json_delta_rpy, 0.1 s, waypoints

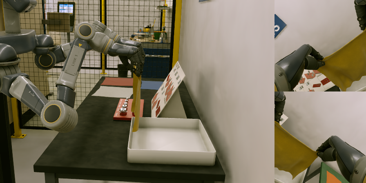R 571 -164 334, 43 4 -90, 90 10 43, 0, tips 16 45 123, 22 53 127, 5 46 126, -12 47 122, -28 49 110. L 570 35 329, 42 -2 -91, -90 7 -42, 0, tips 18 -39 126, 24 -52 126, 6 -48 125, -11 -43 56, -22 -42 51. Base. Camera 613 -1204 554, -4 96 -27, 100 5 2

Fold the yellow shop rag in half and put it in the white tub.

{"right": {"position": {"x": -0.3, "y": -0.9, "z": -0.9}, "rotation": {"roll": -0.1, "pitch": 0.3, "yaw": -0.2}, "thumb": {"thumb_x": 4.8, "thumb_y": 34.2, "thumb_z": -20.7}, "index": {"index_x": -4.4, "index_y": -26.0, "index_z": -12.7}, "middle": {"middle_x": 0.3, "middle_y": -10.8, "middle_z": -7.0}, "ring": {"ring_x": 0.0, "ring_y": -0.1, "ring_z": 0.0}, "little": {"little_x": 0.1, "little_y": 0.0, "little_z": 0.0}}, "left": {"position": {"x": -0.8, "y": 0.9, "z": 0.5}, "rotation": {"roll": -0.5, "pitch": 0.3, "yaw": 0.1}, "thumb": {"thumb_x": -1.2, "thumb_y": -19.5, "thumb_z": -7.1}, "index": {"index_x": -3.0, "index_y": 11.1, "index_z": -3.8}, "middle": {"middle_x": -0.8, "middle_y": 5.7, "middle_z": -3.1}, "ring": {"ring_x": 0.7, "ring_y": 0.6, "ring_z": 0.6}, "little": {"little_x": 0.1, "little_y": 0.6, "little_z": 0.6}}, "base": {"forward": 0.4, "left": 0.0, "turn_left": 0.0}}
